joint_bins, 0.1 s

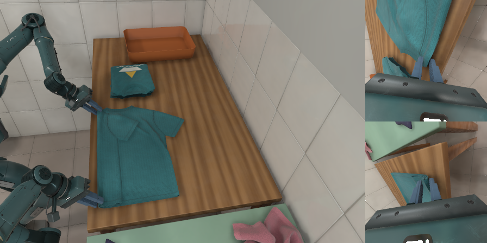R joints 112 63 -124 138 -136 67 -1, 438 -230 30, 65 -1 -76, -76 1 -65, 18. L joints 114 58 -125 138 -134 67 2, 434 211 31, 63 -1 -77, -77 0 -63, 18. Torso joints 251. Base. Camera 566 -723 869, 19 69 -70, 98 -20 6

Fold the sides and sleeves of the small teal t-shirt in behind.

133 129 131 129 142 130 122 51 134 130 131 129 143 130 121 50 128 128 128 128
